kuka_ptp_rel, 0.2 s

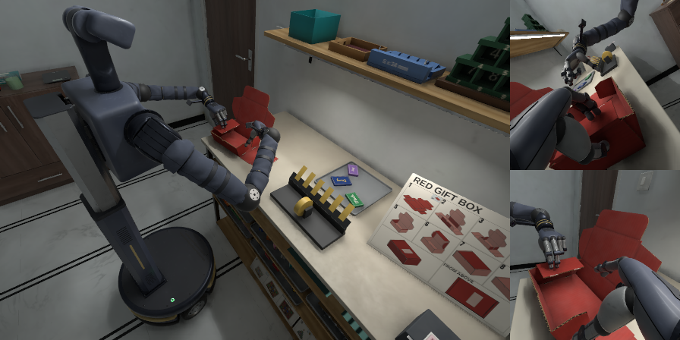R joints 34 38 -35 94 93 -51 -12, 555 -92 126, -11 62 -77, 76 56 34, 96, tips 15 -12 123, 24 106 124, 6 106 125, -10 40 66, -21 39 60. L joints 55 41 -64 71 131 -65 -86, 552 127 77, -1 -47 -88, 2 88 -47, 42, tips 15 -17 124, 24 -75 125, 7 -74 125, -10 -41 65, -22 -40 59. Torso joints 711. Base. Camera -147 -823 807, 53 52 -67, 71 -70 2

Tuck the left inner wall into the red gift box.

R: PTP_REL {A1 -2.92, A2 -1.04, A3 1.88, A4 -1.18, A5 2.27, A6 3.67, A7 9.49}
R: GRIP(95.9)
L: GRIP(41.7)
